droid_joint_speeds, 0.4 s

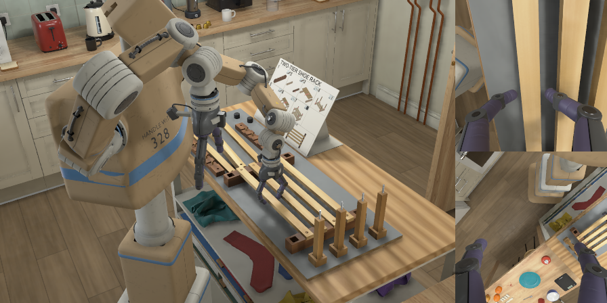R joints 146 28 -101 116 -83 51 86, 284 -200 526, 0 0 -100, 0 100 0, 126, tips 0 -74 146, 0 74 147. L joints 51 44 -84 94 -69 -28 -2, 308 306 61, 0 0 -100, 71 70 0, 40, tips 0 28 146, 0 -29 147. Torso joints 745. Base. Camera 629 -1106 1161, -27 80 -53, 96 29 -5

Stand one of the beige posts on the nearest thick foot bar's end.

[0.01, 0.00, 0.00, -0.01, -0.01, 0.01, -0.01, 0.00, 0.000, 0.000, 0.000, 0.000, 0.000, 0.000, 0.52, 0.20, -0.23, 0.35, -0.21, 0.31, 0.38, 0.68, 0.000, 0.000, 0.000, 0.000, 0.003, 0.000, -0.002, 0.000, 0.000, 0.000]
